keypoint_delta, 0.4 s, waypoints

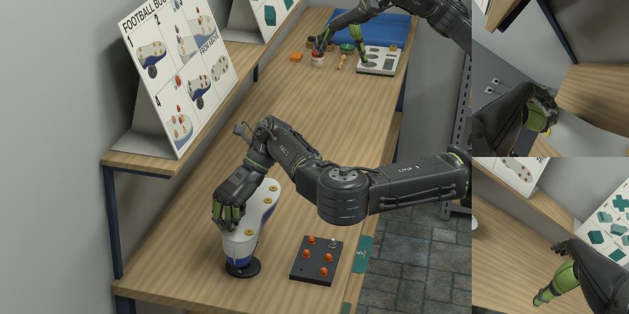R 273 713 1781, 0 100 0, -92 0 39, 96, tips 15 -12 123, 21 106 124, 4 106 125, -13 107 122, -28 104 102. L -14 930 1341, 0 100 0, 81 1 59, 11, tips 15 -34 124, 24 -59 125, 6 -60 125, -10 -40 66, -21 -39 60. Base. Camera 1074, 0 49 87, 100 0 0

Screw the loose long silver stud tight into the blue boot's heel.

R501500500 L500500499494500480504500519t501486495i499507498m500506498r500500495l501499496 B500500500
